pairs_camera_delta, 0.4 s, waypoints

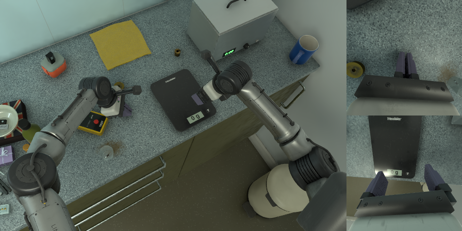R 113 -82 975, -33 13 94, 72 -60 34, 88. L -168 -13 1040, 40 40 83, -4 91 -42, 4. Base. Camera 1870, 8 -42 -91

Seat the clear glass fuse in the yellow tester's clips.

R: position x=+0 y=+0 z=+0 | L: position x=-22 y=-15 z=-57 rotation rx=-1.6 ry=+10.1 rz=+22.0 grip=-3 | base forward=+0 left=+0 turn_left=+0.0
